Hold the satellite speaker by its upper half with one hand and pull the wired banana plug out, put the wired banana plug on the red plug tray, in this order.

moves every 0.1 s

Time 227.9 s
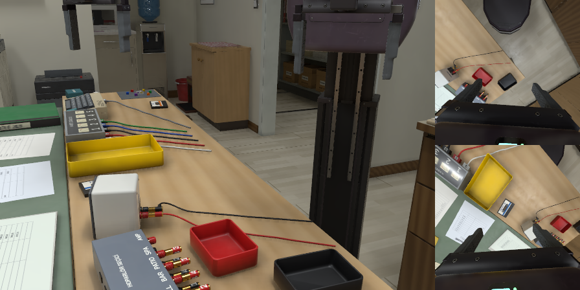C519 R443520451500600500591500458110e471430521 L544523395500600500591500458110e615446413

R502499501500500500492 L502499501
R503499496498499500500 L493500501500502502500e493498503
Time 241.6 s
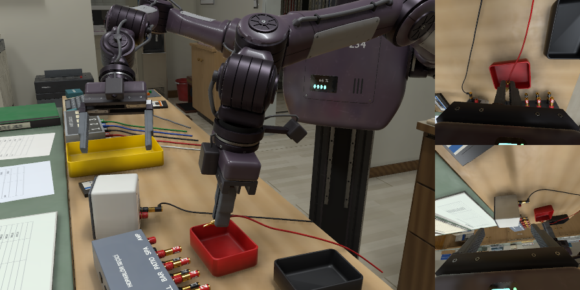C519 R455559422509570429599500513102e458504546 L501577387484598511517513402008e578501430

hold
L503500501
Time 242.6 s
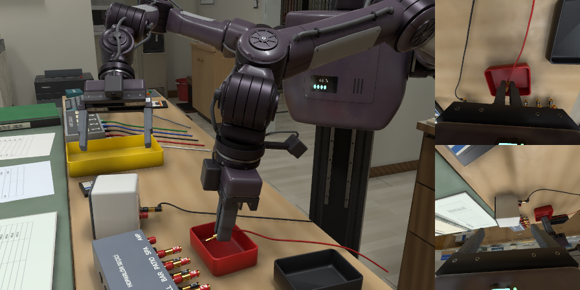C519 R454559422509571430599500513102e458504546 L501584387484598510518513403008e578503428

L502515501500500500500
L502510501
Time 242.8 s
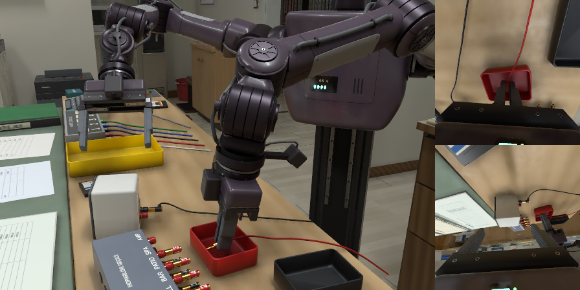C519 R454559422509571430599500513102e458504546 L501587387485598510518513403008e578505428

L502505501
hold
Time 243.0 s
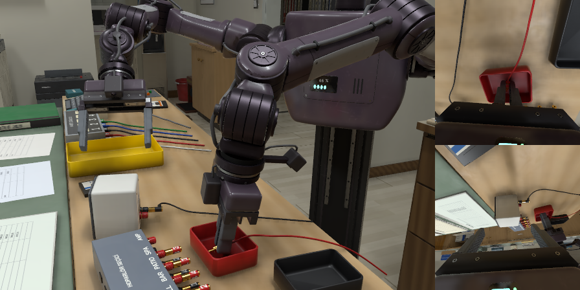C519 R454559422509571430599500513102e458504546 L501588387485598510518513403008e578506428

hold
hold
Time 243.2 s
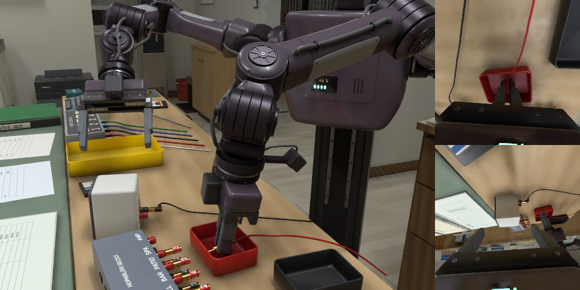C519 R454559422509571430599500513102e458504546 L501588387485598510518513403008e578506428

hold
hold
L502499502500500500510
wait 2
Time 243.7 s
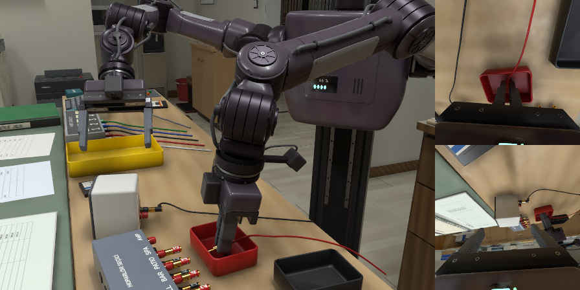C519 R454559422509571430599500513102e458504546 L501588387485598510518513403008e578506428

hold
hold
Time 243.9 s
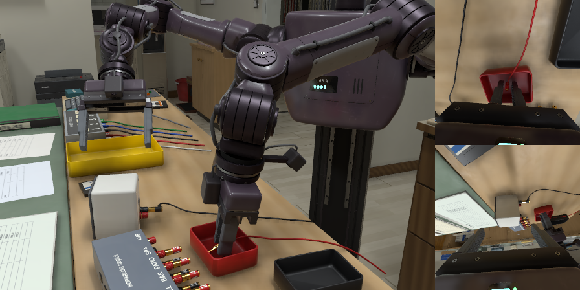C519 R454559422509571430599500513102e458504546 L501588387485598510518513403018e578506428

hold
L502499501
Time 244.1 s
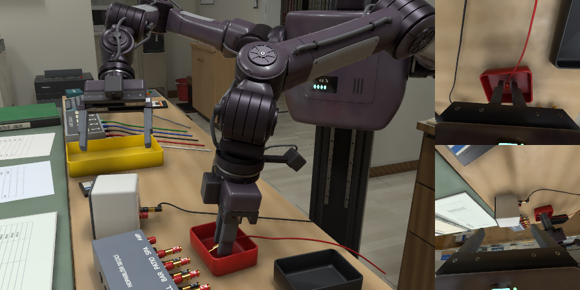C519 R454559422509571430599500513102e458504546 L501588387485598510518513403018e578506428

L502495501e499499501
L502490501e499496502
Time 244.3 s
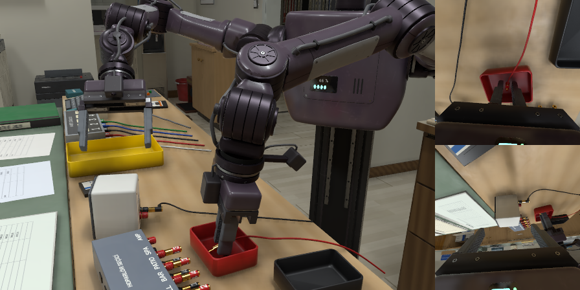C519 R454559422509571430599500513102e458504546 L501587387485598510518513403018e578505428

L502481500e499494503
L502473500500500500522
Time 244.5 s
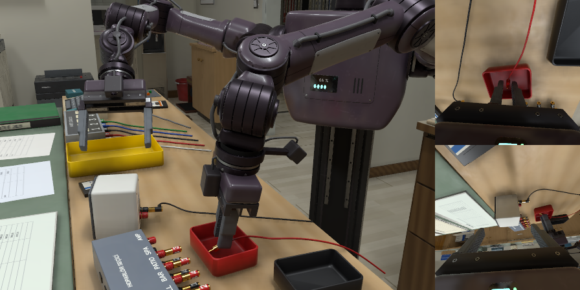C519 R454559422509571430599500513102e458504546 L501584387484598510518513403018e579503428

L502468501
L502467502
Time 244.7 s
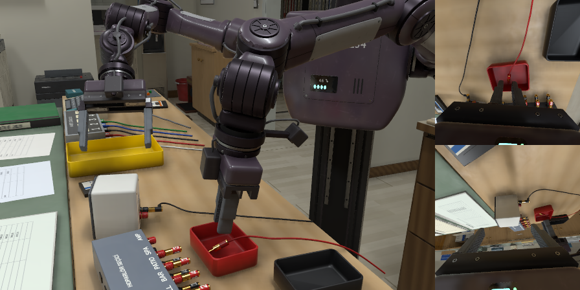C519 R454559422509571430599500513102e458504546 L501577387485598510518513402018e579500430

L502473501
L502481501
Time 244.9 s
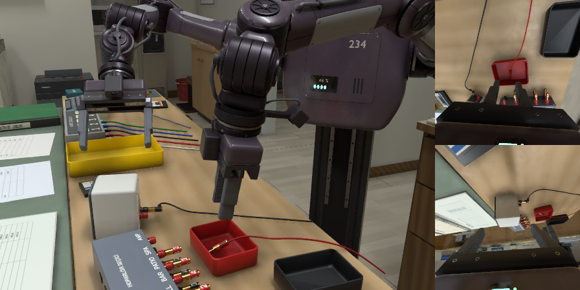C519 R455559422509571430599500513102e458504546 L501570387485598510518513402040e579497431

L502490501
hold
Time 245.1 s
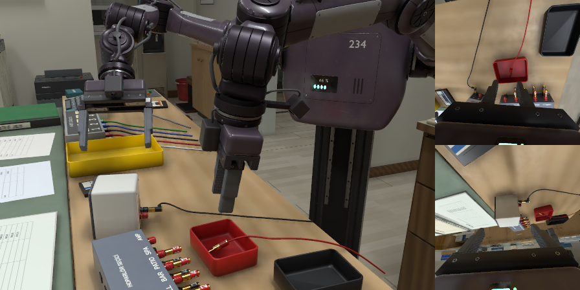C519 R454559422509571430599500513102e458504546 L501568387485598510518513402040e579497432

hold
hold
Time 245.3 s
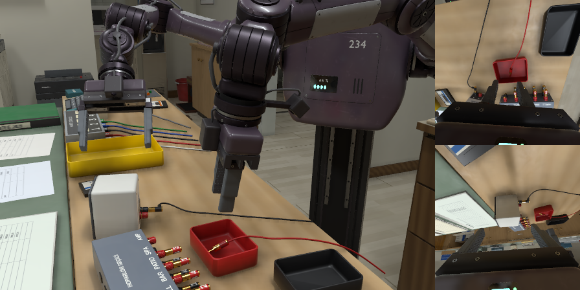C519 R454559422509571430599500513102e458504546 L501568387485598510518513402040e579497432

hold
hold
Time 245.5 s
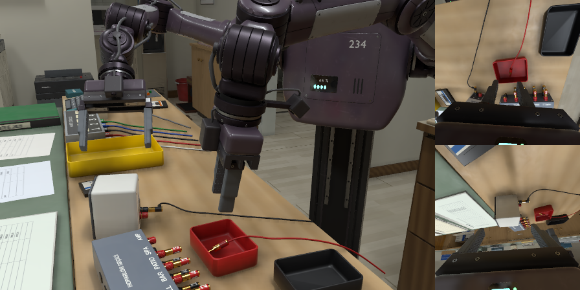C519 R454559422509571430599500513102e458504546 L501568387485598510518513402040e579497432

hold
hold
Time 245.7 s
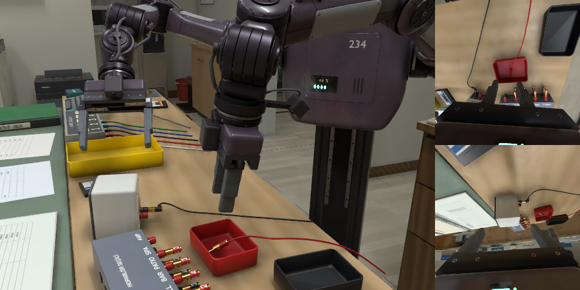C519 R454559422509571430599500513102e458504546 L501568387485598510518513402040e579497432

hold
hold
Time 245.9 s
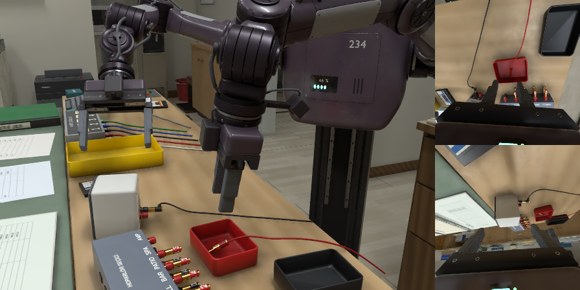C519 R454559422509571430599500513102e458504546 L501568387485598510518513402040e579497432

done
